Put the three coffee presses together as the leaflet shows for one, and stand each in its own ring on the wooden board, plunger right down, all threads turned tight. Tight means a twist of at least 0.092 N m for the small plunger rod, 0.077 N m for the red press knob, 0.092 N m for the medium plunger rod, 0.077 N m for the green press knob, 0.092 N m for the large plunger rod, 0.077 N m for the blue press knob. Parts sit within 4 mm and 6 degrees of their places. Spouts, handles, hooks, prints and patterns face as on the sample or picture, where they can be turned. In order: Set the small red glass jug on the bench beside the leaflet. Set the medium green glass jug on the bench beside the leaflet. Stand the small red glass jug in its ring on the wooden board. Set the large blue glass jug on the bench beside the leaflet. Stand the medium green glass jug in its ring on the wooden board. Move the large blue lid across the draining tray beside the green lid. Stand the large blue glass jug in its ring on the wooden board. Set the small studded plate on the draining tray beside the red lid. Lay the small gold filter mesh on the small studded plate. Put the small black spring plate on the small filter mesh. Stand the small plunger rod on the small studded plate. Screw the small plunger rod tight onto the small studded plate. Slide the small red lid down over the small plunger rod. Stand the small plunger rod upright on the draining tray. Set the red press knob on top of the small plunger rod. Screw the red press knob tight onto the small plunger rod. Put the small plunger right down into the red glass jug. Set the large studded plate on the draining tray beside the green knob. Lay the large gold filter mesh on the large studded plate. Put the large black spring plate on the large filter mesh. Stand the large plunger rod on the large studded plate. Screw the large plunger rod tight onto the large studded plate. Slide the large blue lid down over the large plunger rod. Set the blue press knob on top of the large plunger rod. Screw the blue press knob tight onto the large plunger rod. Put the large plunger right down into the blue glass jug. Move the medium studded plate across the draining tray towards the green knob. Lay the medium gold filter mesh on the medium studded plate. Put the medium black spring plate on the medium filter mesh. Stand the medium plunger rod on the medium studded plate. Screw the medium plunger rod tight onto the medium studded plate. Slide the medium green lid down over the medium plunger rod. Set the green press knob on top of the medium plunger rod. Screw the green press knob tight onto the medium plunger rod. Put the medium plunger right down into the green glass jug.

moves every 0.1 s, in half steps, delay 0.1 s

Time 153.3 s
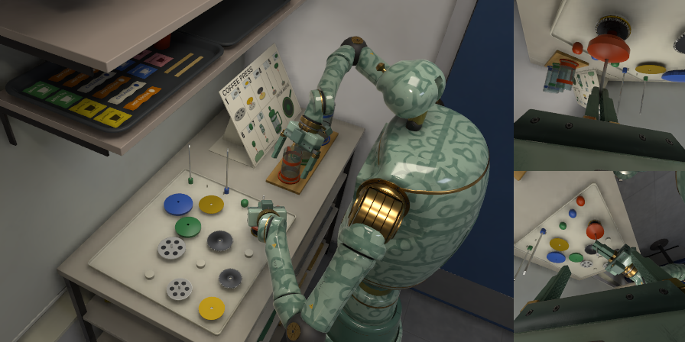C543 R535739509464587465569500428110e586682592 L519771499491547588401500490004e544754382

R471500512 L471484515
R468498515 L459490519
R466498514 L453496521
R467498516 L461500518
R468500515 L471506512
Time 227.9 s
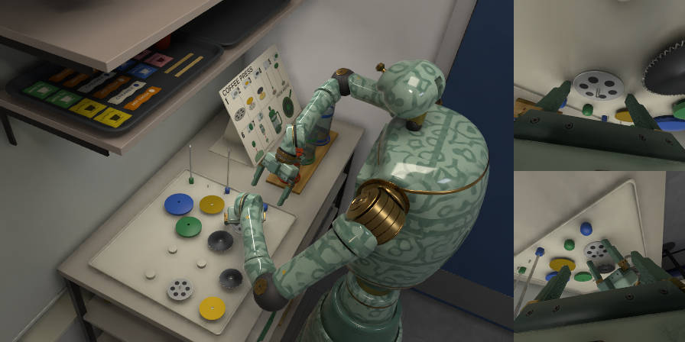C543 R522775515464587465570500428110e583709590 L505798504495587550401500490099e524751406

L495472497498496501500
L486466498498490501500
L471468512499480498500
L455476527498470497500
L444486539496464498500
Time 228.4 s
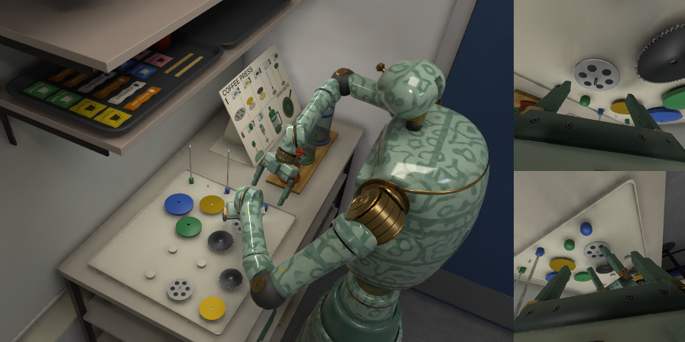C543 R522775515464587465570500428110e583709590 L502792505491587549402500482099e522749407

L439490543494460499500
L437490542494458499500
L437492542496458498500
L438492541496460498500
L444492539496462498500
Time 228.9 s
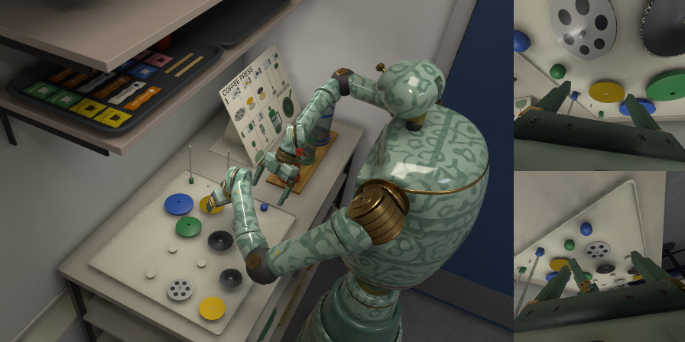C543 R522775515464587465570500428110e583709590 L486789515478589539414501449099e519747425

L455492530496470498500
L470494521497480500500
L486496508498490501500
L497500502
L500500500
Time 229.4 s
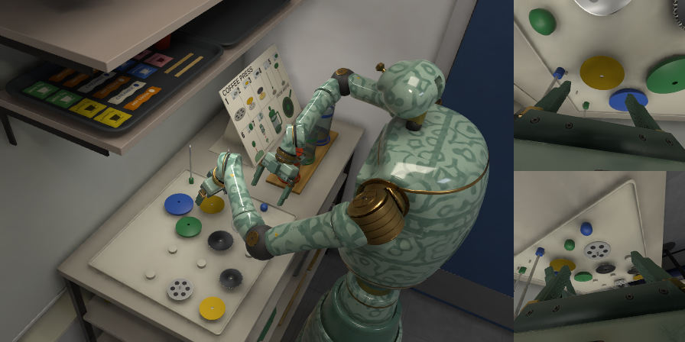C543 R522775516464587465570500428110e583709590 L476788522471591530428500430099e518743438

hold
hold
hold
L502498499
hold
hold
L502500499
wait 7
L502504499
L503512500
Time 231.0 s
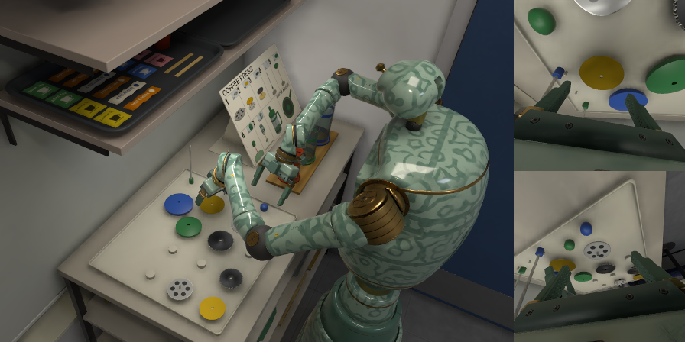C543 R522775516464587465570500428110e583709590 L476788522471591530428500430099e518743438

L503522500
L503530500
L502532499
L500528500
L499520498
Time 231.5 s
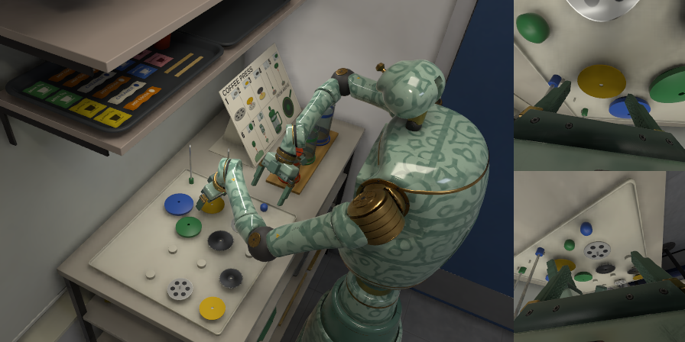C543 R522775516464587465570500428110e583709590 L477794522471591530428500430099e520745438

L502514499
hold
hold
hold
L500500500500500500485
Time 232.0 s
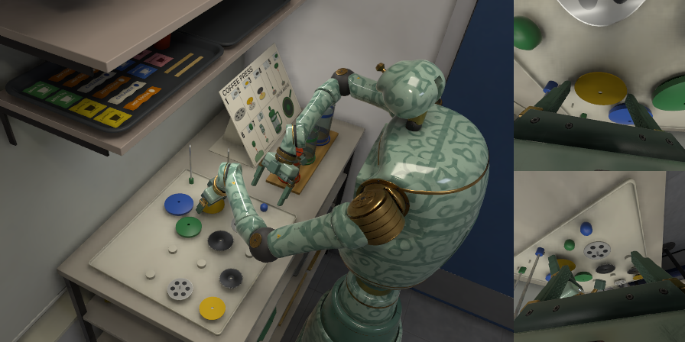C543 R522775515464587465570500428110e583709590 L477797522471591530428500430099e520746439

hold
hold
hold
hold
hold
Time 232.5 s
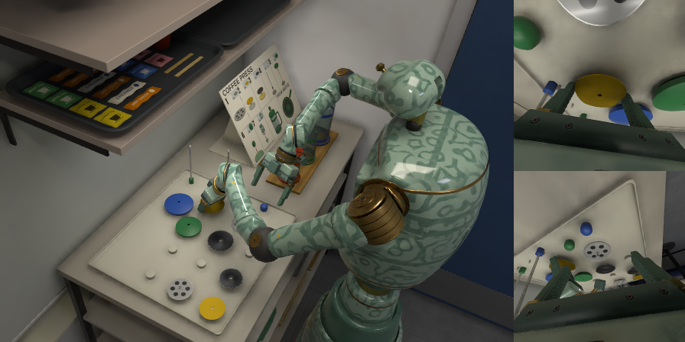C543 R522775515464587465570500428110e583709590 L476797522471591530428500430084e520746439

L502490499
L502482499
L500470500
L500462500
L500464500
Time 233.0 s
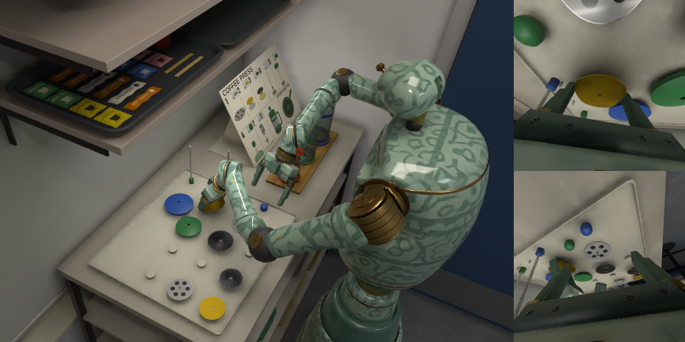C543 R522775515464587465570500428110e583709590 L477794522471591530428500430084e520745438

L500474500
L500486500
hold
hold
L502500499
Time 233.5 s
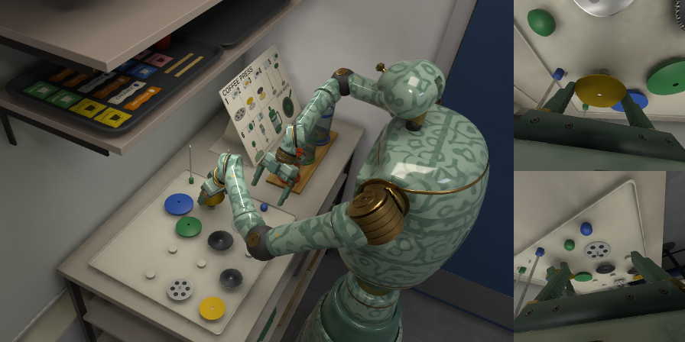C543 R522775516464587465570500428110e583709590 L476788522471591530428500430084e519744438

L503500498
L512500493500508500500
L524498486500516500500
L545496473500530500500
L560494460500540500500
L573494453500548500500
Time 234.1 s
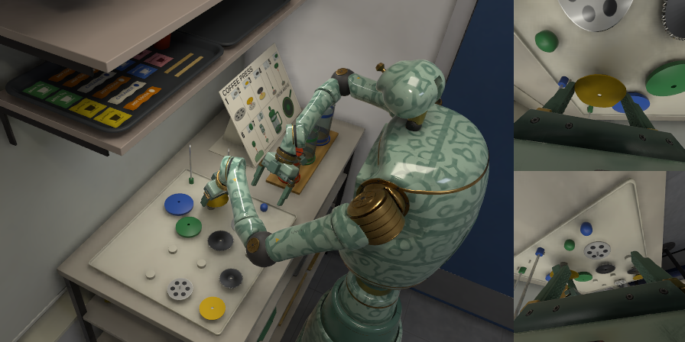C543 R522775516464587465570500428110e583709590 L481788519474591533420500439084e519746432

L577494452500550500500
L577494452500550500500
L572494456499546498500
L557496465499536498500
L535498477499524498500
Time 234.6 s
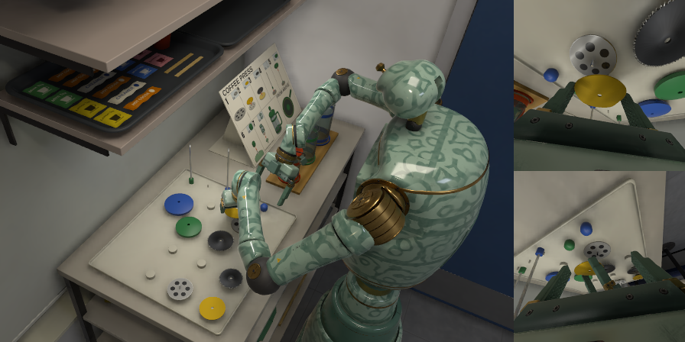C543 R522775515464587465570500428110e583709590 L501787507490591541402499478084e520748414

L517500489499512498500
L506500498
hold
hold
hold
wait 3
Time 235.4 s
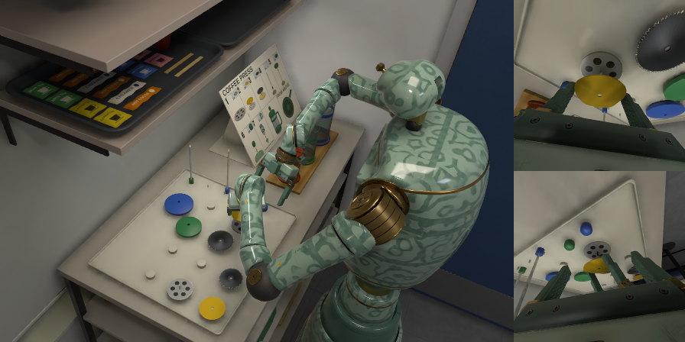C543 R522775515464587465570500428110e583709590 L505786504495591542401500489084e520747411

hold
L502502499
L502508499
L502516499
L503520500
L504522499
L504524499501502502500
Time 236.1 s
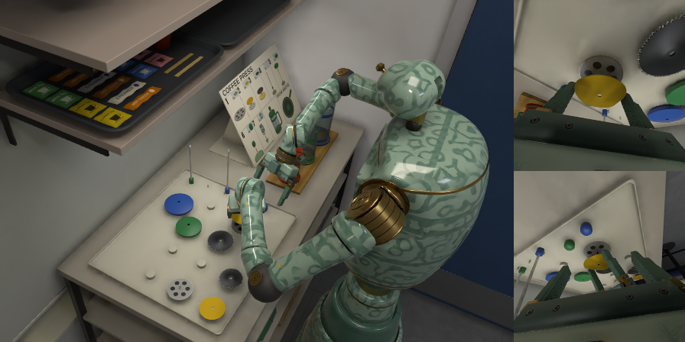C543 R522775515464587465570500428110e583709590 L505790504495591542401500489084e521748410

L502522499
L500518500500500500500
L500516500
L502516499
L502512499
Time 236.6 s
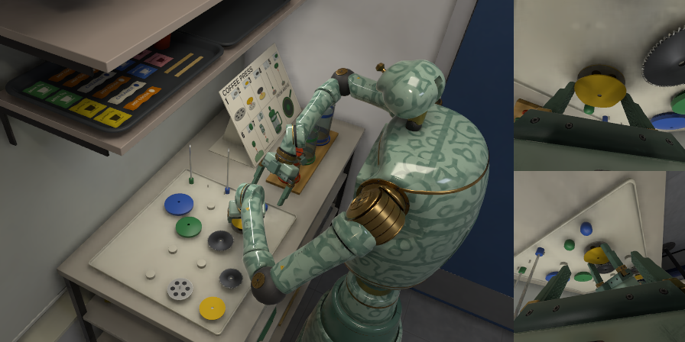C543 R522775516464587465570500428110e583709590 L506796504495591542401500489084e523750410

L500506500
L500502500
hold
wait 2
L500498500500500500512
hold
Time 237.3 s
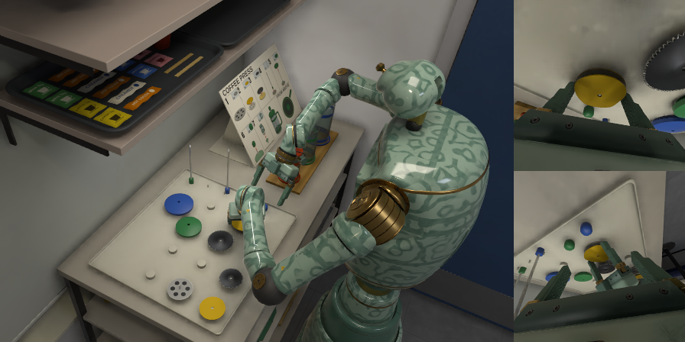C543 R522775515464587465570500428110e583709590 L506797504495591542401500489084e523751410

hold
L502500499
L502494499
L502486496
L496474488
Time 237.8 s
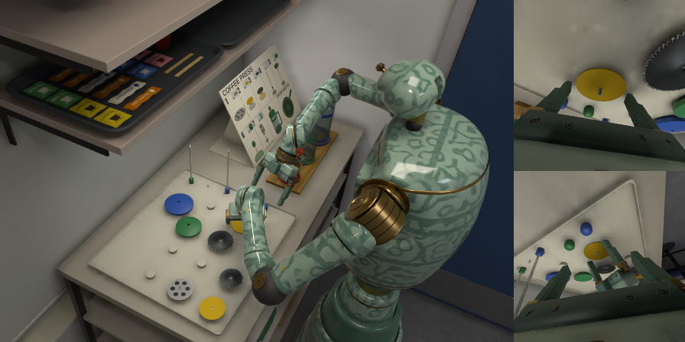C543 R522775515464587465570500428110e583709590 L506797504495591542401500489096e523751410

L489466476503500500500
L472464461506502501504
L454470445506504501500
L441478435507504499500
L437484433508504501500
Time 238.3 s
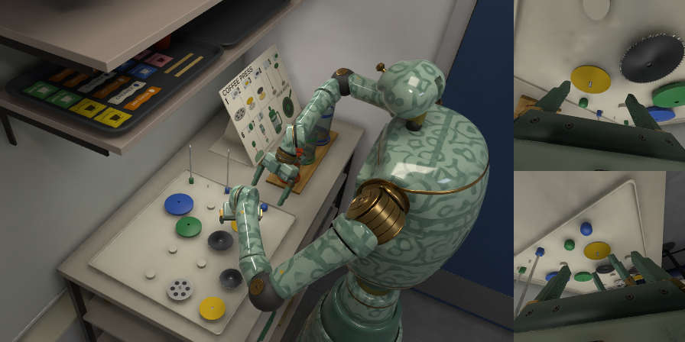C543 R522775515464587465570500428110e583709590 L500789496496589545400500491100e521746402

L446488441508502501500e507482451
L461490457506502501500
L479494476
L491496492
hold
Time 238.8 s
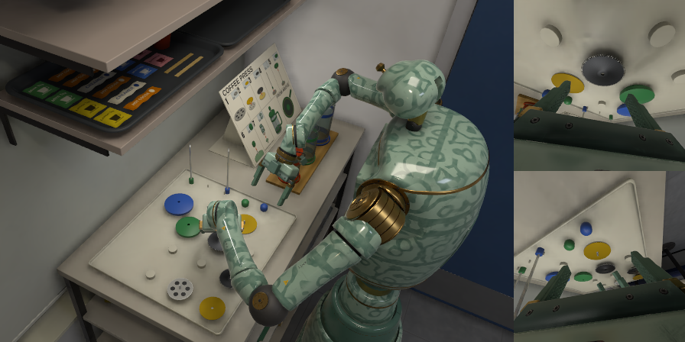C543 R522775515464587465570500428110e583709590 L488786483497587550400500493100e522741390

L500500500
hold
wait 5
L503506500
L506512501
L506522501
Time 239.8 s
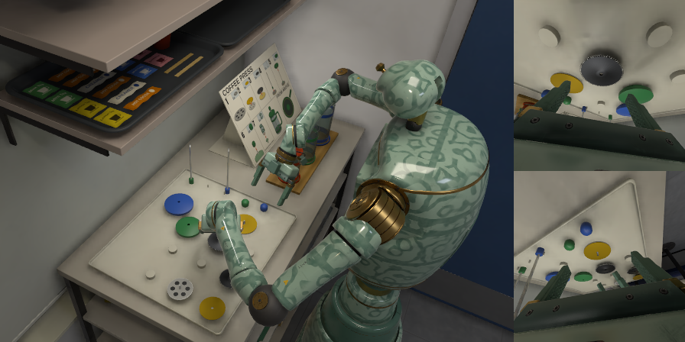C543 R522775515464587465570500428110e583709590 L488786483496587550400500493100e522741390

L503530500
L503532500
L503530500
L502524499
L500514500
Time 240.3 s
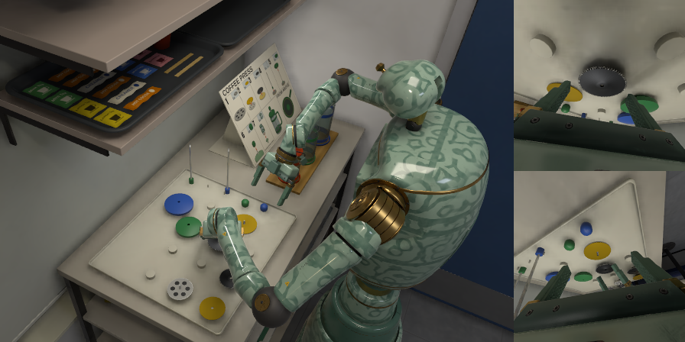C543 R522775515464587465570500428110e583709590 L489794483496587550400500493100e524744391

L500506500
hold
hold
L502498499500500500483
hold
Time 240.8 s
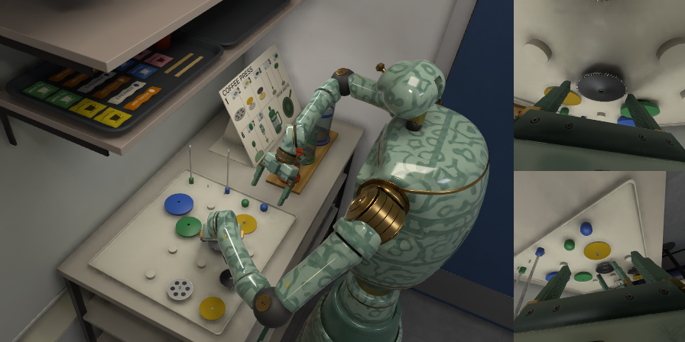C543 R522775515464587465570500428110e583709590 L488796483496587550400500493100e524745392

hold
hold
L500500500500500500497
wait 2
L501490502
L501478502
L508464507
